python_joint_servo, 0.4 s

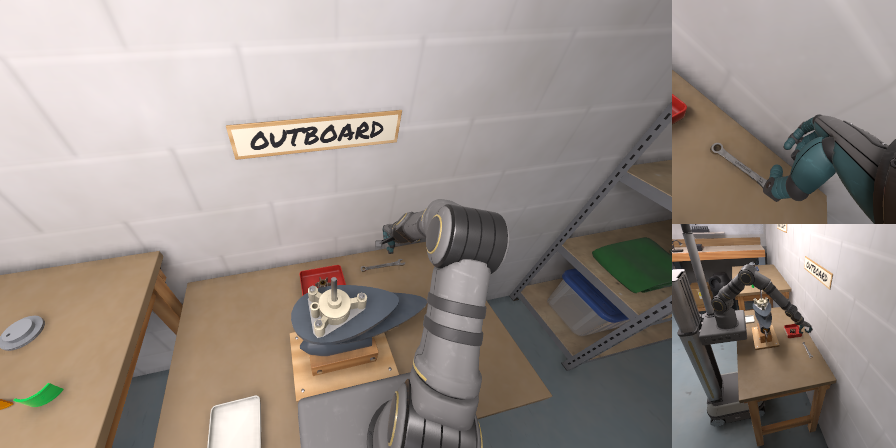R joints 28 39 10 99 30 8 -45, 563 -146 146, -1 0 -100, 99 -11 -1, 15, tips 14 20 91, 14 59 92, 5 36 62. Torso joints 540. Base. Head -12 44. Camera 20 141 816, 70 -15 -69, -21 -98 0
arm.servo_j([0.494, 0.689, 0.169, 1.728, 0.523, 0.131, -0.791])
arm.gripper.move(0.015)
arm.move_thumb(0.014, 0.020, 0.091)
arm.move_index(0.014, 0.059, 0.092)
arm.move_middle(0.005, 0.036, 0.062)
torso.move(0.540)
base.move(0.000, 0.000, 0.000)
head.move(-0.208, 0.768)

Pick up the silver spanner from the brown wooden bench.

arm.servo_j([0.628, 1.052, 0.324, 1.467, 0.422, 0.084, -0.956])
arm.gripper.move(0.016)
arm.move_thumb(0.013, 0.019, 0.091)
arm.move_index(0.014, 0.060, 0.092)
arm.move_middle(0.005, 0.036, 0.063)
head.move(-0.207, 0.767)
